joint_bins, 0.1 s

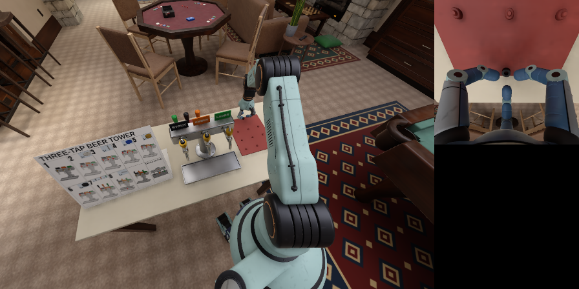R joints 28 55 72 6 47 -80, 522 -296 32, 0 0 -100, 66 75 0, 27, tips 0 -22 132, 19 11 132, -18 11 132. Torso joints 267. Base. Camera 33 176 741, 46 -26 -85, -49 -87 0

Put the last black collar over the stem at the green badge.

128 130 127 128 126 128 48 128 128 128 128 128 128 128 128 128 128 128 128 128
